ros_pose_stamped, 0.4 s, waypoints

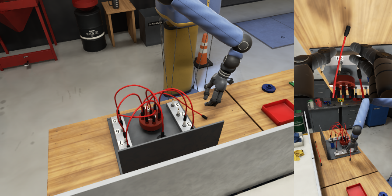R 829 -267 147, -7 -31 -95, 99 -15 -2, 30, tips 0 -27 177, 15 26 178, -15 26 178. Base. Camera 1610 -836 1003, -72 19 -67, 30 95 -4
pose: {position: {x: 0.8292, y: -0.2673, z: 0.1471}, orientation: {x: 0.748, y: 0.645, z: -0.127, w: 0.096}}
gripper: {position: 0.0302}
thumb: {thumb_x: 0.0000, thumb_y: -0.0269, thumb_z: 0.1768}
index: {index_x: 0.0152, index_y: 0.0257, index_z: 0.1784}
middle: {middle_x: -0.0152, middle_y: 0.0258, middle_z: 0.1780}
base: {forward: 0.0000, left: 0.0000, turn_left: 0.000}

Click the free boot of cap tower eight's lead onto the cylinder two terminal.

pose: {position: {x: 0.8459, y: -0.2618, z: 0.0787}, orientation: {x: 0.784, y: 0.597, z: -0.139, w: 0.102}}
index: {index_x: 0.0152, index_y: 0.0257, index_z: 0.1785}
middle: {middle_x: -0.0152, middle_y: 0.0264, middle_z: 0.1783}
